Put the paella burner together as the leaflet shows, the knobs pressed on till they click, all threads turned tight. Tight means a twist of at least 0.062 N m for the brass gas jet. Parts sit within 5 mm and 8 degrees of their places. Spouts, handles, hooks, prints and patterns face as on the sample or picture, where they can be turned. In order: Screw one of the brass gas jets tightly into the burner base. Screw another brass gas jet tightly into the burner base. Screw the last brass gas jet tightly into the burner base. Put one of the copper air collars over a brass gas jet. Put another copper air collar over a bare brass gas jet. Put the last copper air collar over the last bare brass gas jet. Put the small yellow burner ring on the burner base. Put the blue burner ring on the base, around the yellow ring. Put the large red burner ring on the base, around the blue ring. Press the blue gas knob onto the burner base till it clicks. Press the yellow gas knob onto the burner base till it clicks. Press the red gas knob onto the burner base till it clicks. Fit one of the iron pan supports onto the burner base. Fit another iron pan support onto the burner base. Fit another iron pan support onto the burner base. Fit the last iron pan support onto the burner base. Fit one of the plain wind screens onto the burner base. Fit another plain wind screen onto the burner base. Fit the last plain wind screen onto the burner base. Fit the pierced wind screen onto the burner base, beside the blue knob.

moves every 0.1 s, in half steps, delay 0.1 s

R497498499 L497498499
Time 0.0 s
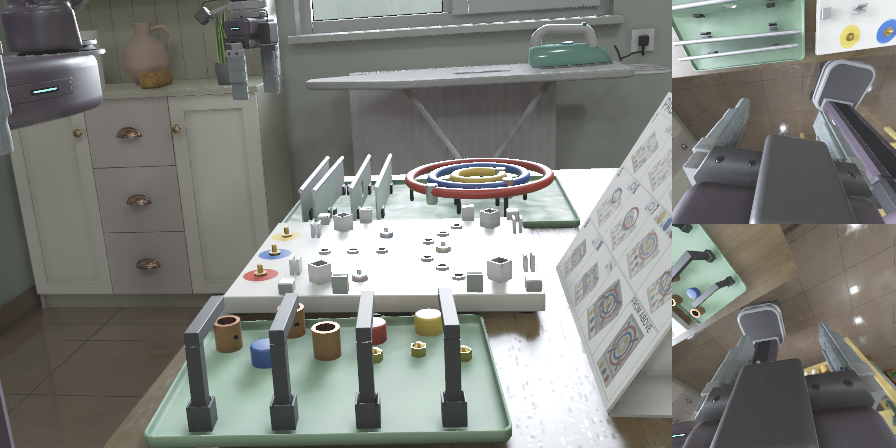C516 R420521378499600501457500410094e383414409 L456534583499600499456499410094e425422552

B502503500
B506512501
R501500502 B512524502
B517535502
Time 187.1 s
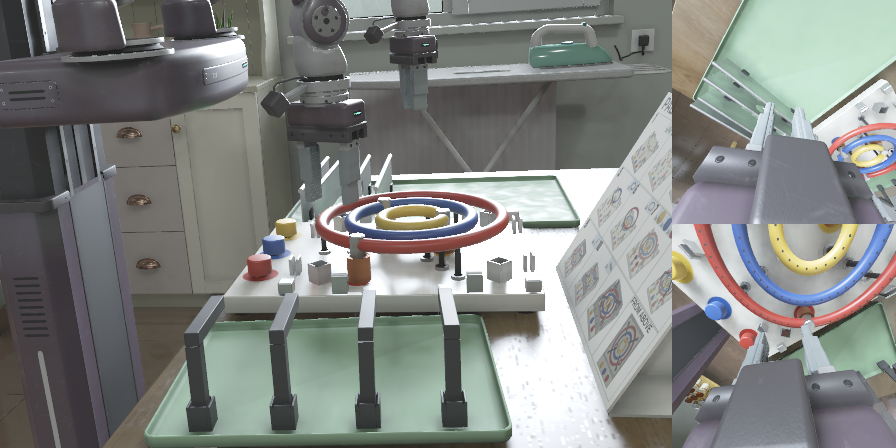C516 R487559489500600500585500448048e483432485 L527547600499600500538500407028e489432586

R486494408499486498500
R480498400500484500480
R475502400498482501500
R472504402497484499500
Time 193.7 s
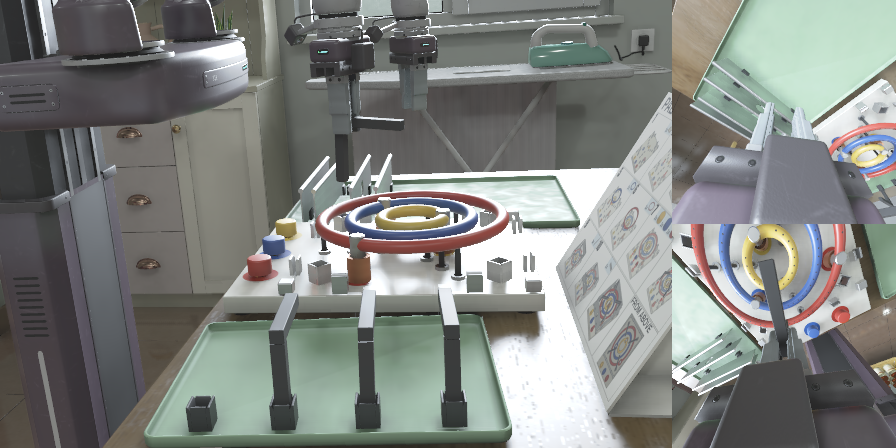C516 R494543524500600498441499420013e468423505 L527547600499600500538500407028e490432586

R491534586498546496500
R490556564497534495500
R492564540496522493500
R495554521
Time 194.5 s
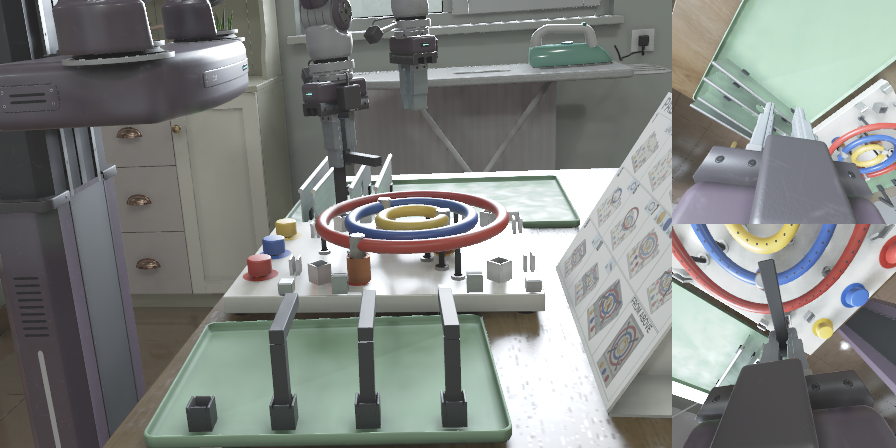C516 R492559540503600494420499439013e470438521 L527547599499600500538500407028e489432586

hold
hold
hold
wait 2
R498496496
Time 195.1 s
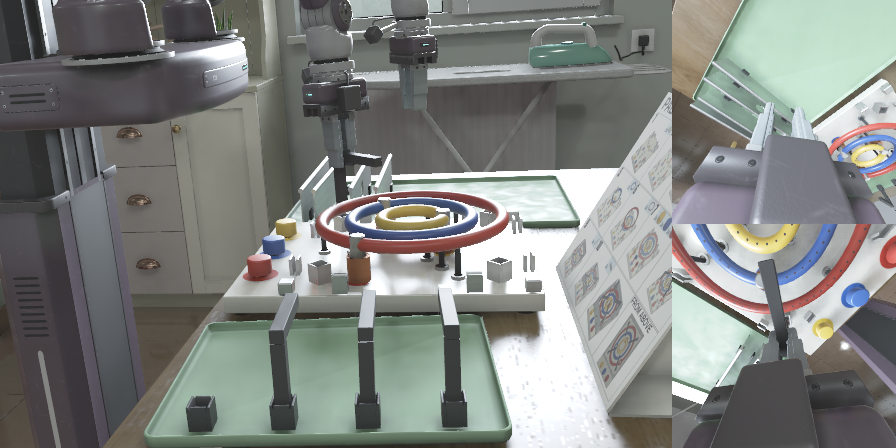C516 R492559540503600494420499439013e470438521 L527547599499600500538500407028e490432586

hold
R496496497
R496496497
hold
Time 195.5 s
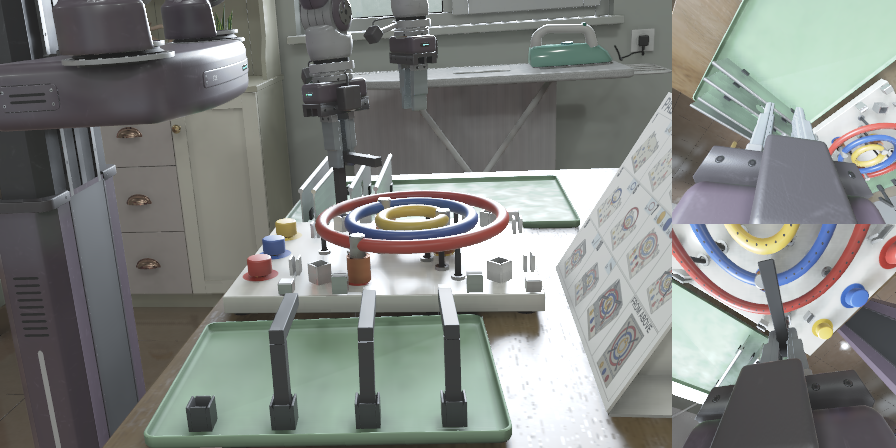C516 R492559539503600494420499439013e470438521 L527547600499600500538500407028e490432586

hold
R499500498
R498506496
R498514496501500502500
R499520498
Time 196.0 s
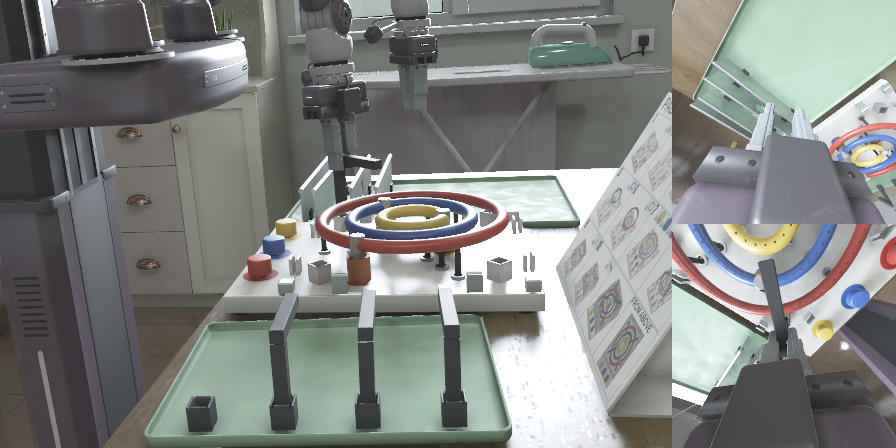C516 R492561539503600495420499439013e471440521 L527547600499600500538500407028e490432586

R499522498
R497520499
R497516499
R496512497
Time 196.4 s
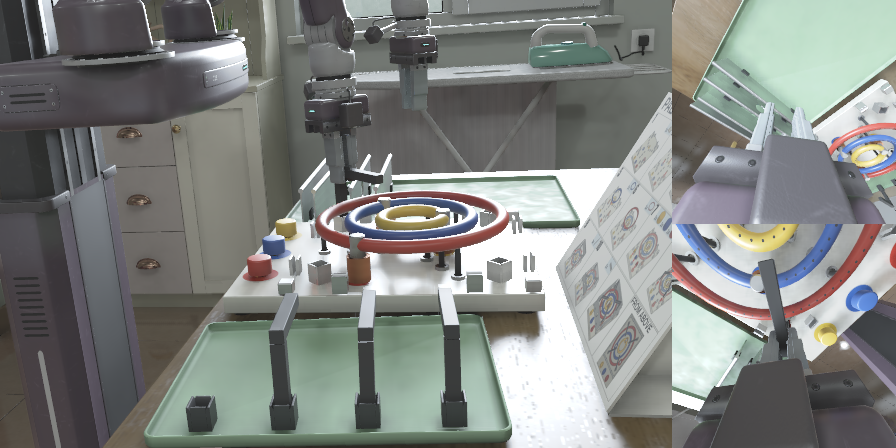C516 R492566539502600495420499440013e473444523 L527547600499600500538500407028e490432586

R498506496
hold
hold
R497500499499500498519
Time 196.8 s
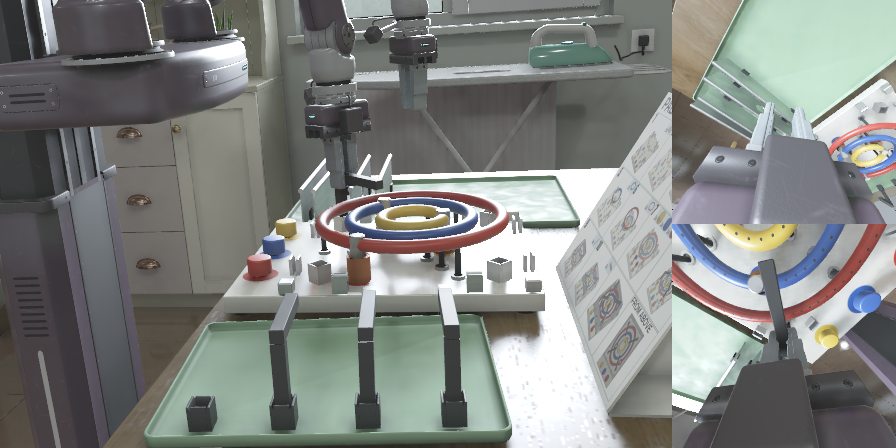C516 R492567539502600495420499439013e473445523 L527547600499600500538500407028e490432586

hold
hold
hold
hold
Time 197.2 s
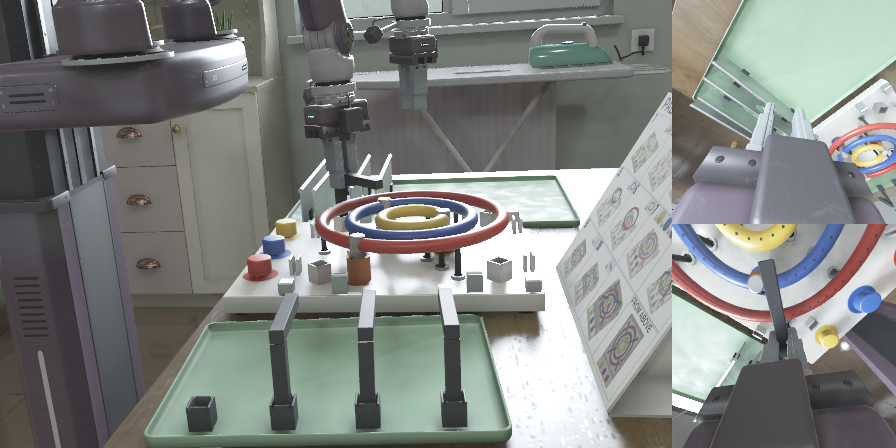C516 R492567539503600494420499439013e473445523 L527547599499600500538500407028e490432586

hold
hold
hold
R499496498
R499484498
